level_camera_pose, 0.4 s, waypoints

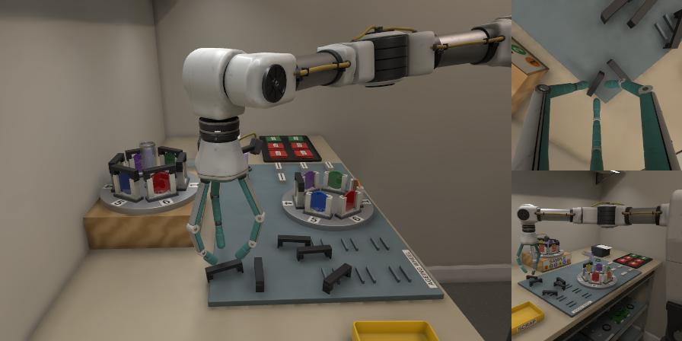R -53 351 506, 0 100 0, 31 0 -95, 37, tips 0 -25 199, 22 12 200, -21 12 199. Base. Camera 414, 0 37 93, 100 0 0
R487588377500600500531500405037t500500500i500500500m500500500 B500500500

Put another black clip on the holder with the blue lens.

R486588377500600500531500405037i499500500m501500500
